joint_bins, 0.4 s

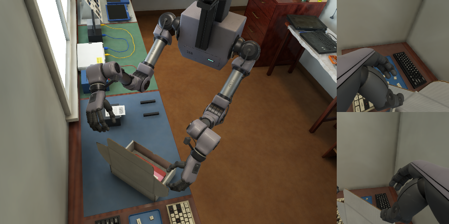R joints 49 1 93 37 -84 13, 690 -134 1180, 18 62 -77, 93 15 35, 52, tips 15 13 125, 23 80 125, 5 80 126, -14 80 122, -35 80 110. L joints 42 -6 85 7 -81 55, 706 161 1050, 25 -67 -70, -83 -52 20, 43, tips 16 -20 124, 23 -75 125, 5 -79 125, -14 -80 122, -35 -80 109. Torso joints 461. Base. Camera 1163 325 1989, -61 -27 -75, -48 88 7

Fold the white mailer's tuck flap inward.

131 119 117 112 124 121 131 128 128 128 128 129 128 128 128 128 128 128 128 128 128 128 137 129 127 157 132 76 133 127 134 129 128 125 128 128 127 128 128 128 128 128 128 128 128 128 128 128
